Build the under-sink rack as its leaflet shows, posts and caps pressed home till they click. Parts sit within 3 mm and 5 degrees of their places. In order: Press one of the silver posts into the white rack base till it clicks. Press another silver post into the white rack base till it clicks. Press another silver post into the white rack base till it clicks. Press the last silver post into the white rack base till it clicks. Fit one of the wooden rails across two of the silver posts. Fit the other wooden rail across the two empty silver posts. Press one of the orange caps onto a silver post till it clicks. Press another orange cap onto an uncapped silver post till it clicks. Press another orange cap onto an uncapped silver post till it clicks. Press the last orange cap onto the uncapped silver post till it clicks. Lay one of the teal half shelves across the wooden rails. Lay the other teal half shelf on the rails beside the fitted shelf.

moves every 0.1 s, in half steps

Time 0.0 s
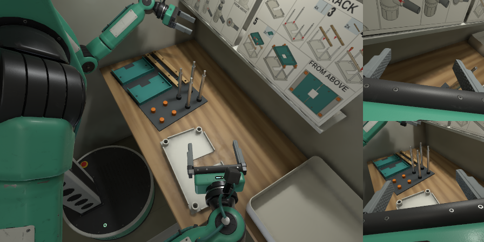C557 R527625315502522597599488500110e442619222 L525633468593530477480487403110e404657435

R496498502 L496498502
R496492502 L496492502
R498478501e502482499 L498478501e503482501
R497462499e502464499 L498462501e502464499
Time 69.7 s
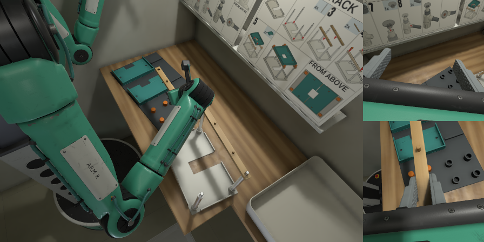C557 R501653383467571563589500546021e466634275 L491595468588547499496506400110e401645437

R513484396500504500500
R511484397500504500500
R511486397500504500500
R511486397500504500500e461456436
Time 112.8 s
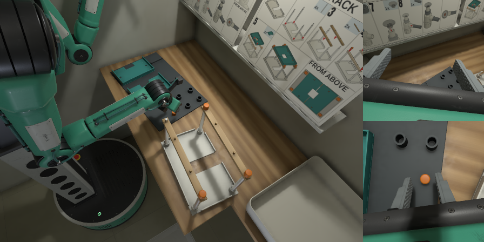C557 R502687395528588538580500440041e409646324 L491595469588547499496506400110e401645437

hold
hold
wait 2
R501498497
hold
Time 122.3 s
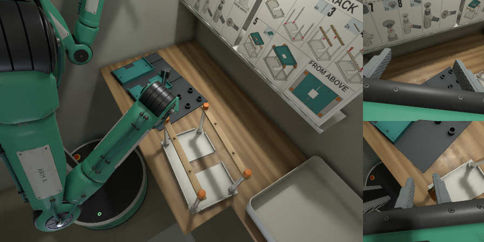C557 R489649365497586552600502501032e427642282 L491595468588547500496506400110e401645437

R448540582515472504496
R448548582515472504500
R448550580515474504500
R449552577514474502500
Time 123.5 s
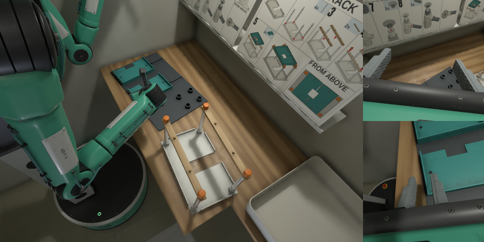C557 R459682411455565562582501558025e427648302 L491595469588547499496506400110e401645437

R478526529507488501500
R488512512
hold
hold
hold
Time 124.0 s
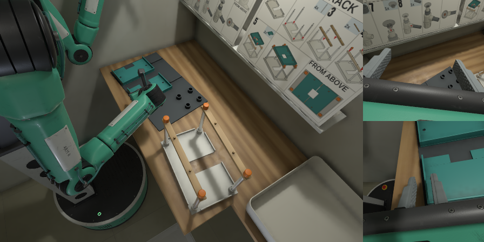C557 R457685413453563562580500561025e428649305 L491595469588547499496506400110e401645437

hold
hold
R501500497
hold
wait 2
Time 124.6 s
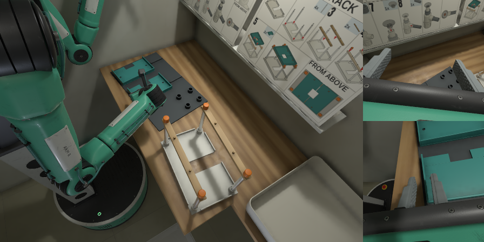C557 R457685413453563562580500561025e428649305 L491595469588547499496506400110e401645437

R494516507
R488534512
R488540512
R492538508
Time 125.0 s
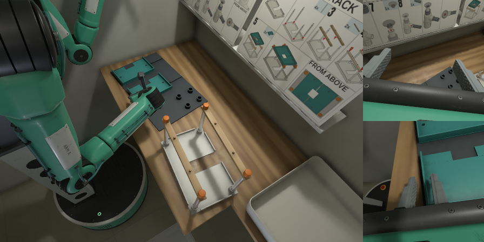C557 R455692415453563562580500561025e427649306 L491595469588547499496506400110e401645437

R496536502
R499532498
R499520498
hold
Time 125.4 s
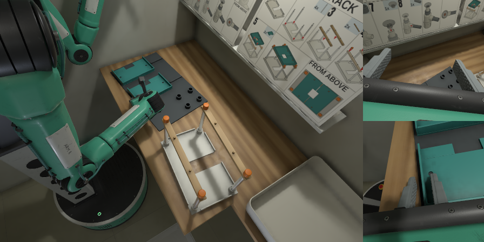C557 R455698416453563562580500561025e428649307 L491595469588547499496506400110e401645437

hold
R497498499500500500475
hold
hold
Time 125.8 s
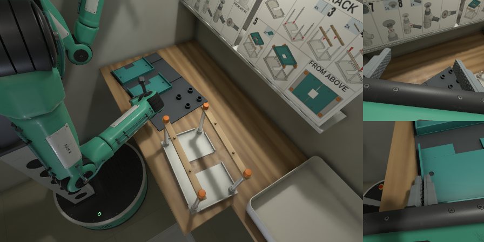C557 R455697416453563562580500561004e427649307 L491595469588547499496506400110e401645437

hold
R499496498
R499478498
R499456498
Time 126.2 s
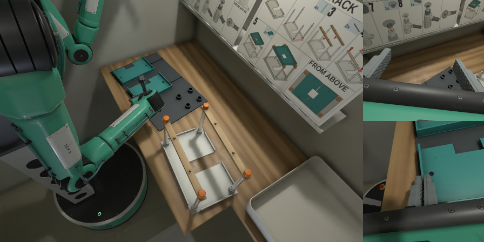C557 R455695415453563561580501560003e427649307 L491595469588547499496506400110e401645437

R500448500
R497452499
R497470499
R497488499
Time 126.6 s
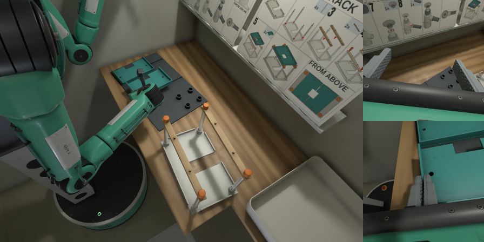C557 R455687415453563561580500561003e427649306 L491595469588547499496506400110e401645437

hold
R500498500502500499500
hold
R500496496
R509480481
R521460464502504499500
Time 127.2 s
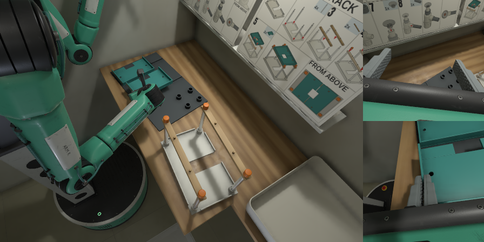C557 R456686414453563562580500561003e427649305 L491595469588547499496506400110e401645437

R531440447
R536430434500504500500
R541426429500506500500
R541424429500506500500
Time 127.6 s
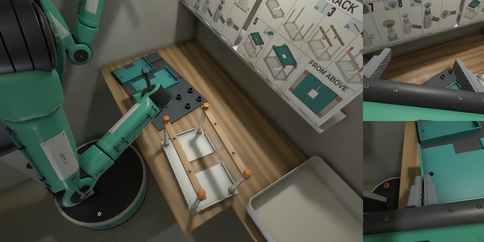C557 R464672401456563564582500557003e429647296 L491595468588547499496506400110e401645437

R541424429500504500500
R539424430502504499500
R541424429503506501500
R540426428501506502500
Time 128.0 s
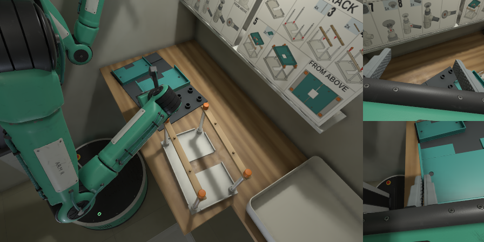C557 R473657387458563566584500554003e434644286 L491595469588547499496506400110e401645437

R542432427500504500500
R545438423500504500500
R549448417500506500500e523480457
R551458412500506500500e516478456
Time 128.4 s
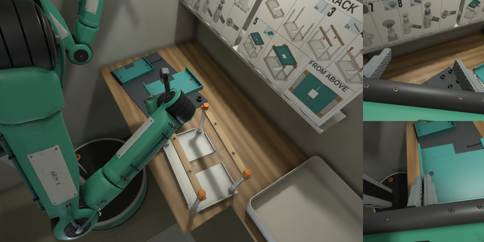C557 R483644370461563567587501550003e439640276 L491595468588547499496506400110e401645437

R552470409502506499500e513474455
R554480409502506499500e517460434
R555492406500506500500e521450423
R557500405500506500500
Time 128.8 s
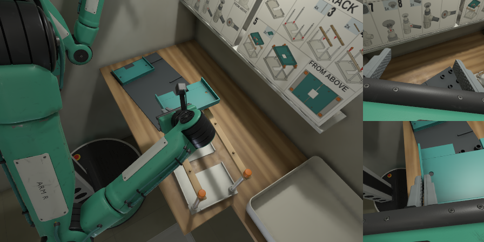C557 R495640351464563569589501546003e442632263 L491595468588547499496506400110e401645437

R555506406500506500500
R554508409499506498500
R553508407499506498500e512460458
R555506406e519450448
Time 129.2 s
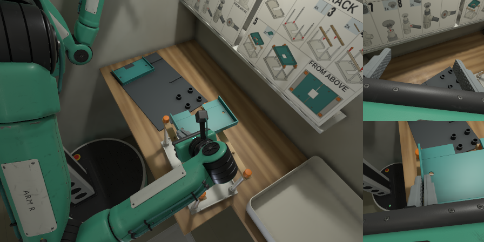C557 R506641334466562570590500543003e443625254 L491595468588547499496506400110e401645437

R555508406500504500500
R553508411500506500500
R542506427499506498500
R529502446e516474478
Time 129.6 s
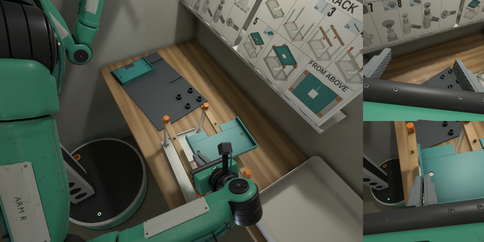C557 R518643313469562572592500539003e447619248 L491595468588547499496506400110e401645437

R514500472e513478481
hold
R498498501
R496498502500502500500
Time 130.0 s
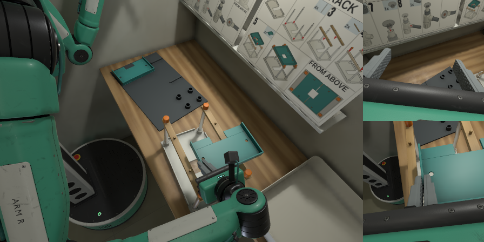C557 R521644309470563572592500539003e448616245 L491595468588547499496506400110e401645437

hold
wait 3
R496496502
hold
R496496502
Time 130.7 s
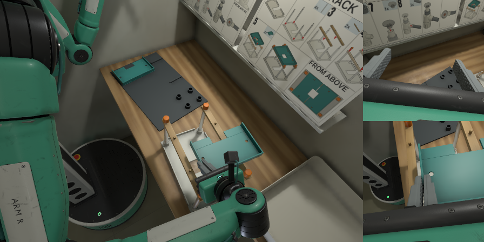C557 R520643309470563572592501538003e448616245 L491595468588547499496506400110e401645437

hold
hold
R478506490
R459514476
R450518472
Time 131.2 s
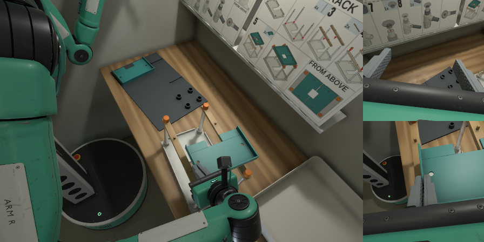C557 R515646306470563572593501538003e443616244 L491595468588547499496506400110e401645437

R456516474
R471518484499498498500
R489520496
R498522501
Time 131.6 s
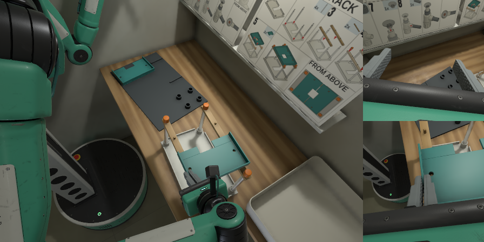C557 R511650303470563572592500539003e437616244 L491595468588547500496506400110e401645437

R498522501
R496516500
hold
hold
hold
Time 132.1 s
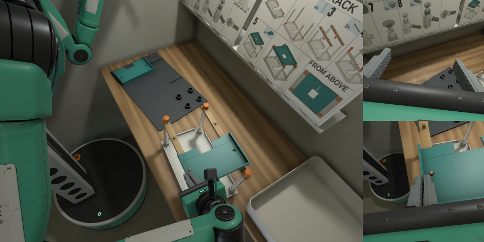C557 R511653303471563572592499538004e436617245 L491595468588547499496506400110e401645437

R496484502
R496468502
R496458502
R496462500
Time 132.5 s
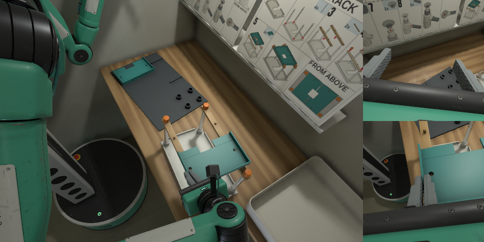C557 R511648303470563571592501538004e437615244 L491595468588547499496506400110e401645437

R496476500
R496488502
hold
hold
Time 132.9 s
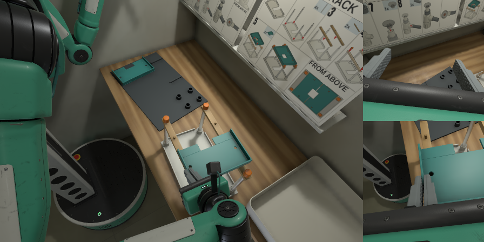C557 R511645303470563572592500539003e437615243 L491595468588547499496506400110e401645437

R517496514
R536492528500500500500
R547490532
R542492530
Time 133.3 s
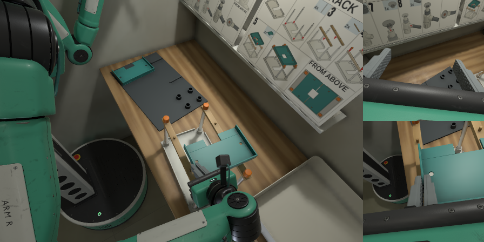C557 R517644308469563571592501539003e445615244 L491595468588547500496506400110e401645437

R523494518
hold
hold
hold
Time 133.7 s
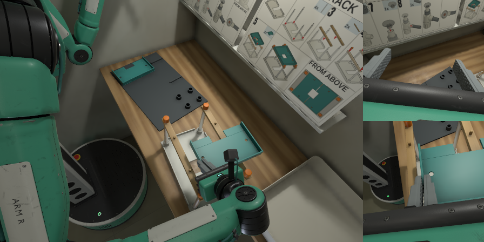C557 R520644310470563571592501539003e448615245 L491595468588547499496506400110e401645437

R477506488
R460514474
R451516467
R454516470
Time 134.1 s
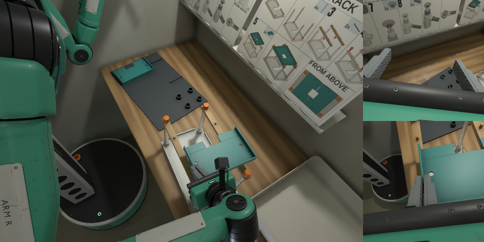C557 R514646305470563572592501538003e441615244 L491595468588547499496506400110e401645437

R470518482
R489518496
R498522501
R498524501
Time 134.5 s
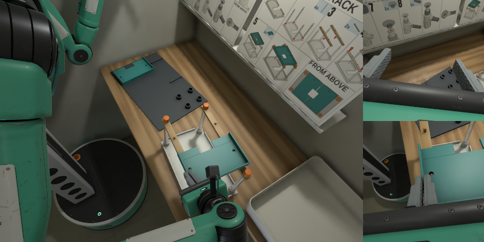C557 R511650303470563572592500539003e437615244 L491595468588547500496506400110e401645437

R496516500
hold
hold
hold
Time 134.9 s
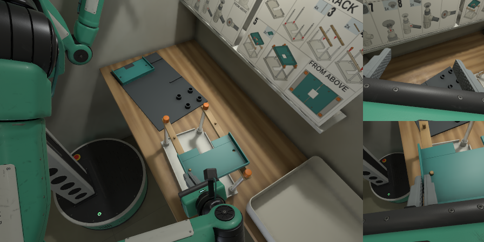C557 R511653303471563572592499538004e436616244 L491595468588547499496506400110e401645437

R496484502
R496468502
R496460502
R496462500
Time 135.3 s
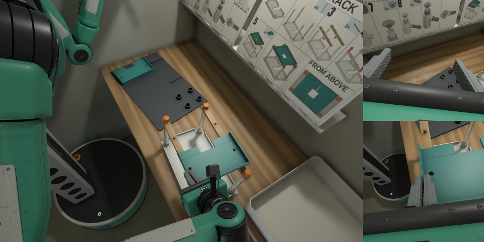C557 R511648303470563571592501538004e437614243 L491595468588547499496506400110e401645437

R496474502
hold
hold
hold
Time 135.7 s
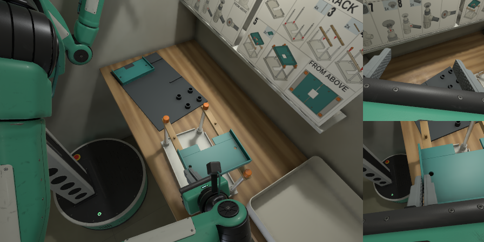C557 R511645303470563571592501539003e437614243 L491595468588547499496506400110e401645437

R517494514
R535492526e544510511
R546490530
R541492528
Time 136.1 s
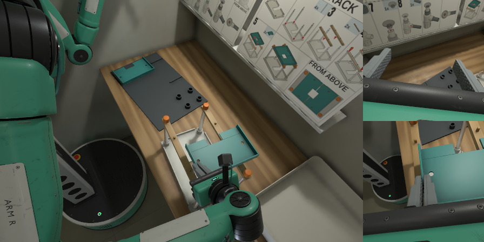C557 R518644308469563571592501539003e444615244 L491595468588547500496506400110e401645437

R523492518
R505494507502502499500
hold
hold
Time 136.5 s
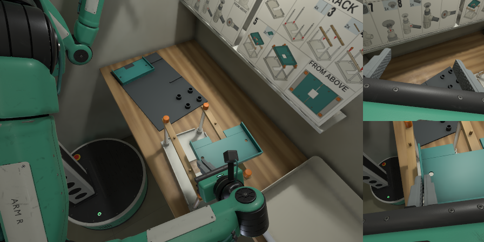C557 R520644309470563572593501538003e448615245 L491594468588547499496506400110e401645437

R477506488
R461516476
R451518469
R455516472
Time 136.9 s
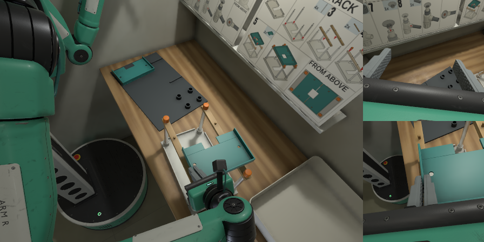C557 R513647304470562572593501538003e440615244 L491595468588547499496506400110e401645437

R470516482
R489518494
R498522501
R499524503
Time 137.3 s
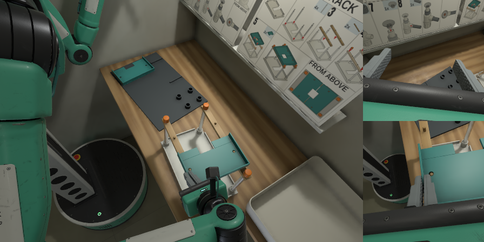C557 R511651303470562572592501538003e437616244 L491595468588547499496506400110e401645437

R496516502
hold
hold
hold
R498500501501502502510
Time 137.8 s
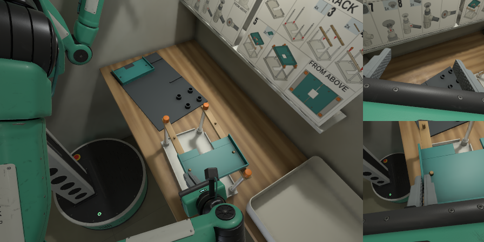C557 R511653303470563572593501538003e436616245 L491595468588547499496506400110e401645437

hold
R496500500500500500500
hold
hold
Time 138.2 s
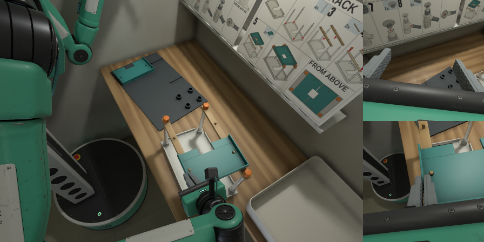C557 R511653303470563572593501538007e436616244 L491595468588547499496506400110e401645437

hold
hold
hold
R496470502
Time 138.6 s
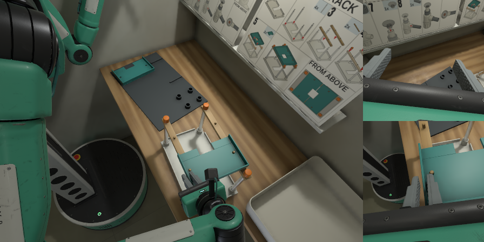C557 R510653303470563572593501538013e436616245 L491595468588547499496506400110e401645437

R494444507
R479444536500498500500
R459464571500496500504
R446482591502496499500
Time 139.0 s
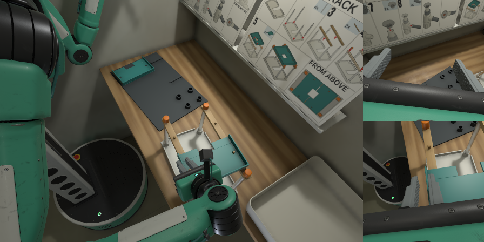C557 R505643313469563571592501539017e435615244 L491595468588547500496506400110e401645437

R445494598502496499503e486524524
R445502598500496500500e492528526
R445502598500494500500e496528526
R443502599502494499500
